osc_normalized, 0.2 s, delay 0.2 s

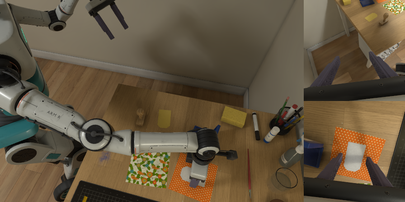R 482 -656 26, 1 -1 -100, -72 -69 0, 70. L 522 31 205, 25 -59 -76, -92 -38 0, 87. Camera 209 -818 846, 30 52 -80, 86 -51 -1

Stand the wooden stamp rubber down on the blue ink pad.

[-0.023, 0.134, 0.129, -0.051, -0.054, 0.000, -0.10, 0.000, 0.000, 0.000, 0.000, 0.000, 0.000, -0.36]
